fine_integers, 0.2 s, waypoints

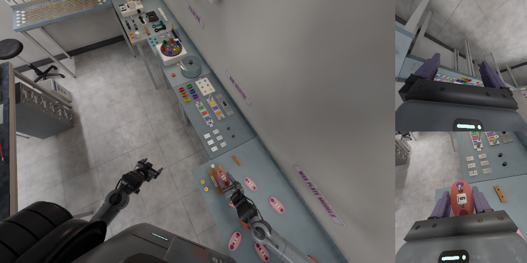R 298 -108 172, 59 55 -59, 70 -71 3, 52. L 230 292 183, 44 5 -90, 19 97 15, 94. Base. Camera 213 18 984, 34 11 -93, 32 -95 0
29763,-10783,17220,-23507,-9848,-12102,5170,23036,29156,18347,2977,26754,1401,9400,0,0,0

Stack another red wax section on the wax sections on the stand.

29825,-10844,14371,-23646,-9705,-11591,4212,23026,29119,18335,2978,26755,1399,9400,6,2,1
